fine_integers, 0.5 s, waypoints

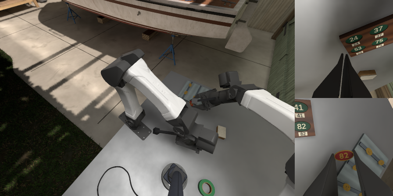R 319 128 95, 7 55 -83, 40 75 53, 31. L 142 61 55, 33 -25 -91, 91 34 23, 4. Camera -106 50 636, 43 40 -81, 68 -73 0
31887,12761,9461,-6404,-28858,-8912,3076,14161,6099,5463,15938,22026,-134,387

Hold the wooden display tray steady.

26987,12920,6876,-9322,-29393,-2923,2832,14329,5803,5261,16113,21843,-101,388
